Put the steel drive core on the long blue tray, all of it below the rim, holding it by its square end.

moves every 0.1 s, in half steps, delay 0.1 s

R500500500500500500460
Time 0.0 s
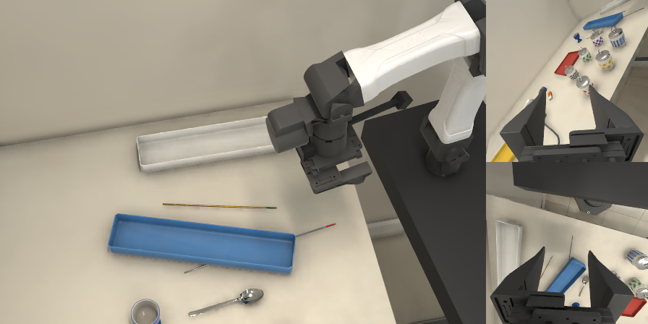C560 R545787415500600500530500405075 L587784267410523538544552573075

R492504494500502504460
R479508485500506509460
R456516467498510517469
R433526446497516528500
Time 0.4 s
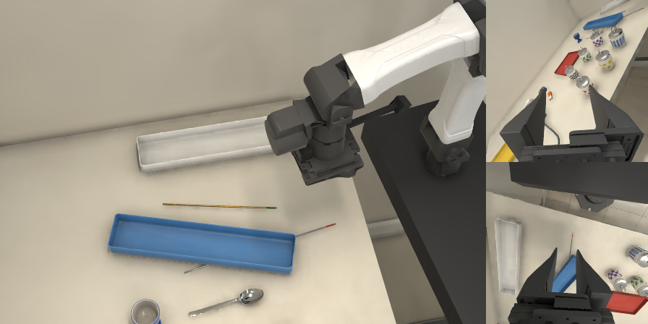C560 R542789413496600499528501404022 L587784267410523538544552573075

R411536428496522538500
R396542418497526546500
R391546415498528548500
R390544412496528547500
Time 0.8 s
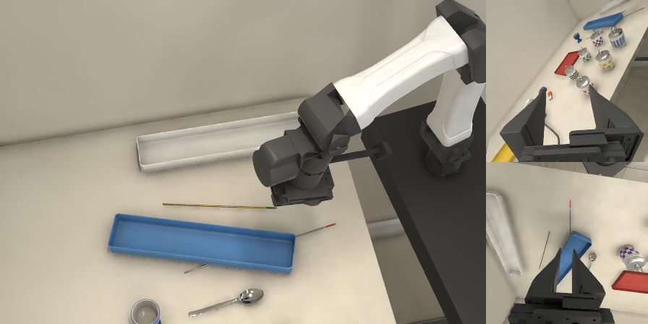C560 R525795400471596500513504401020 L587784267410523538544552573075

R398548419497528546500
R407554428496526543500
R429560446497522537500
R452568462498518530500
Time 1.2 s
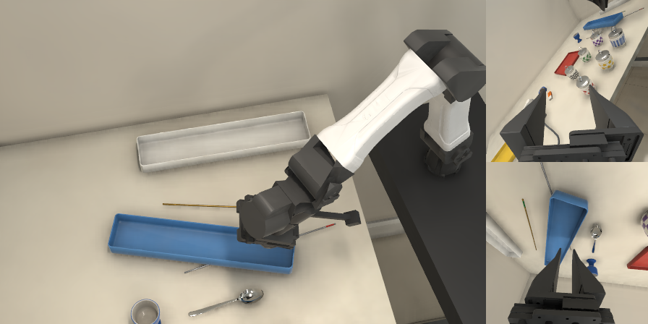C560 R507805385445583505495502400020 L587784267410523538544552573075

R474564480500514522500
R488552492499510515500
R496532498
R500516500500502504500
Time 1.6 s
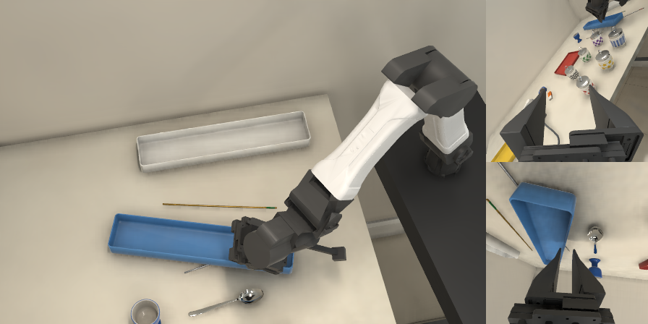C560 R502816381434575509487500401020 L587784267410523538544552573075

hold
hold
hold
R502504501497502501500
R501510503494504504500
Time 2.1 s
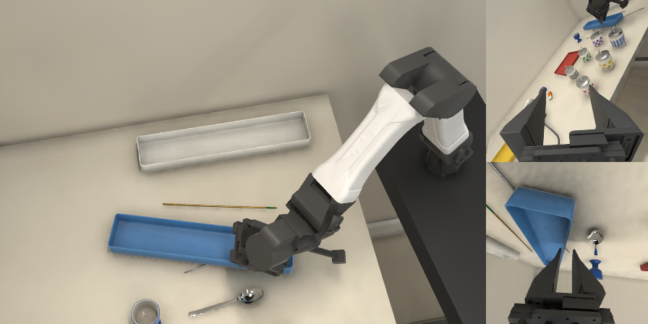C560 R502817381434574509486500401020 L587784267410523538544552573075

R504514502492506507500
R504516502489506508500
R502514505489508508500
R504512502490506506500
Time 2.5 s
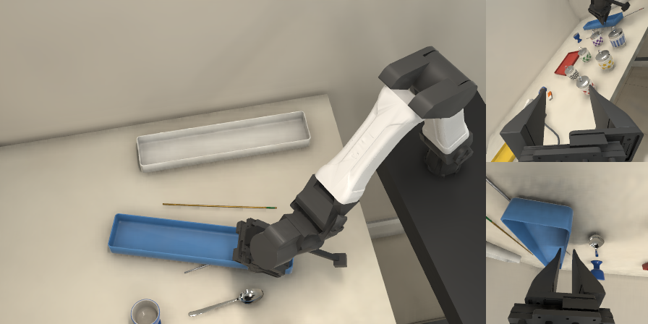C560 R502819382432573508483495402020 L587784267410523538544552573075

hold
hold
R497498501499500502500
hold
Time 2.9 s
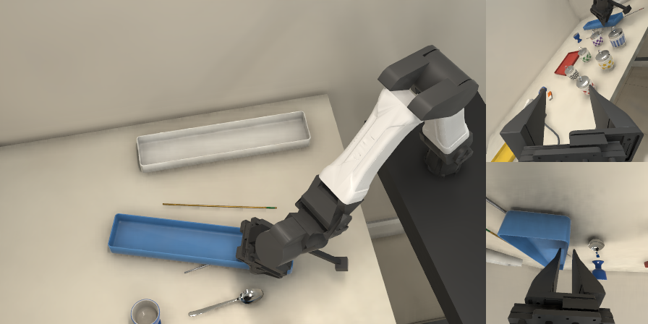C560 R503821382430571507481491402020 L587784267410523538544552573075

hold
R501500498500500500480
hold
hold
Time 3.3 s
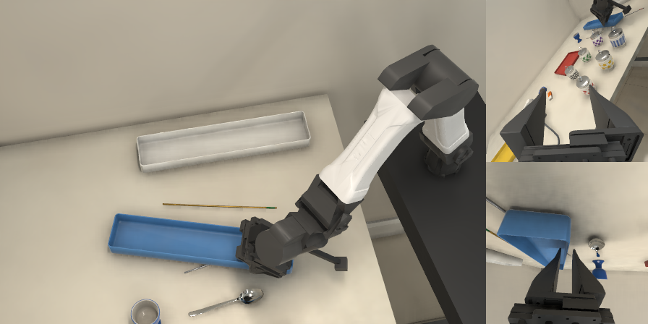C560 R503821382430571507481490402011 L587784267410523538544552573075

hold
hold
R500494500
R500490500
R496484503499496502500
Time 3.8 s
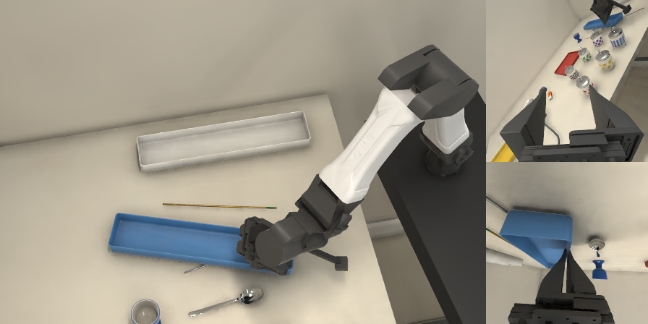C560 R503820382430571507481491402002 L587784267410523538544552573075

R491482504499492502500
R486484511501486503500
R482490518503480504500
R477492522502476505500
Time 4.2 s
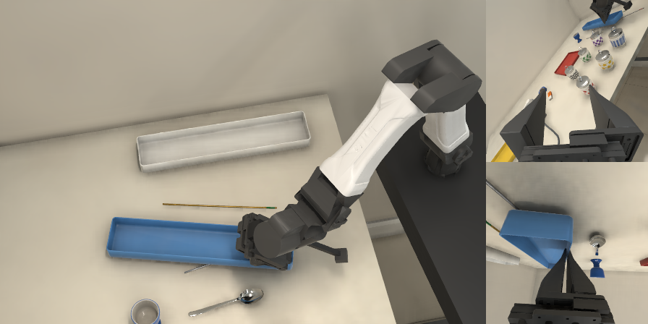C560 R502819384430572502488491401002 L587784267410523538544552573075

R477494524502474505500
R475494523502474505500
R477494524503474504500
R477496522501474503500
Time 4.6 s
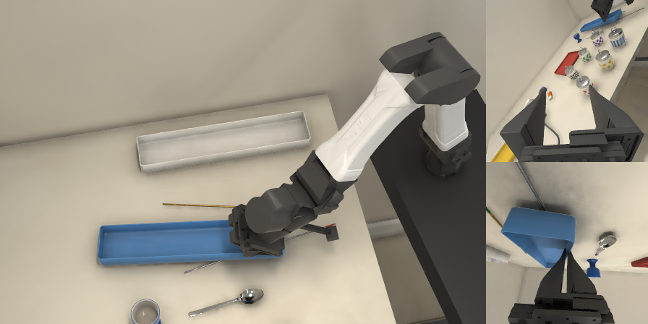C560 R499818389430571492505493400004 L587784267410523538544552573075

R480496521501476503500
R483496516501480503500
R487496512501486503500
hold
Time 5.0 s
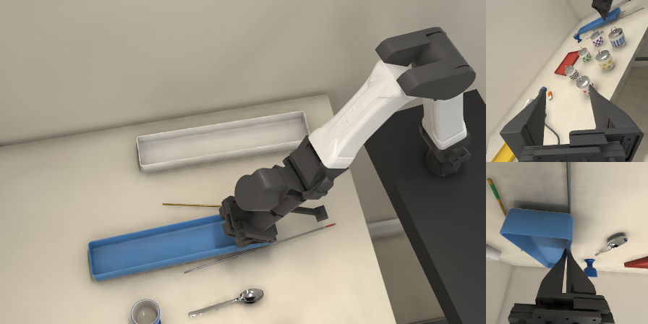C560 R496818393431571483519494402002 L587784267410523538544552573075

R495496502
R496498500499498502500
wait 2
R494498499498496504500
R491500500497492505500
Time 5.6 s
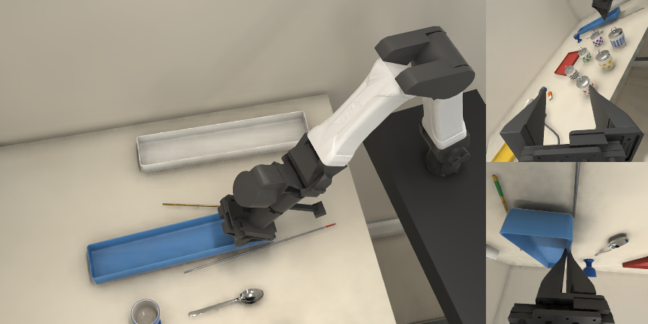C560 R495818393432571482520494402002 L587784267410523538544552573075

R491502500
R492502498499494506500
R492504498
R495504497
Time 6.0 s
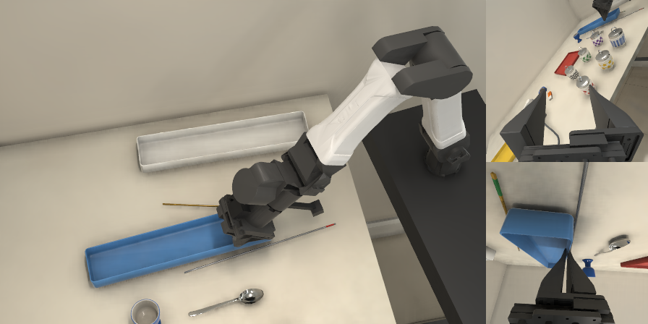C560 R495819394431570479524494403002 L587784267410523538544552573075

R495502497
hold
hold
hold
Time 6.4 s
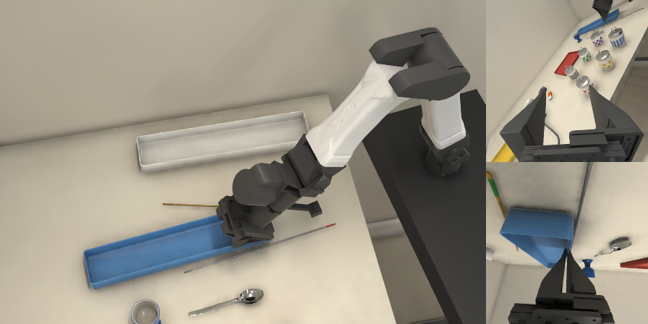C560 R494820394431569478525494403002 L587784267410523538544552573075

hold
hold
hold
hold
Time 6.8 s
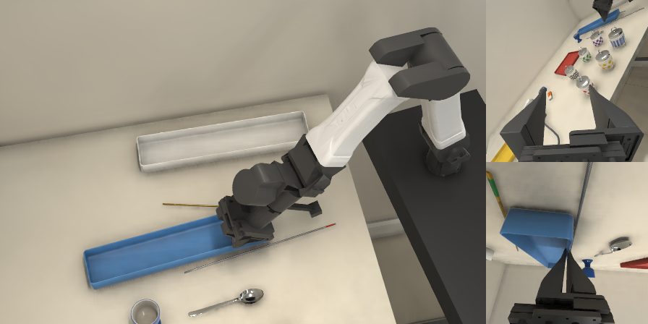C560 R494820394431569478525494403002 L587784267410523538544552573075

hold
R498500499499498502520
hold
hold
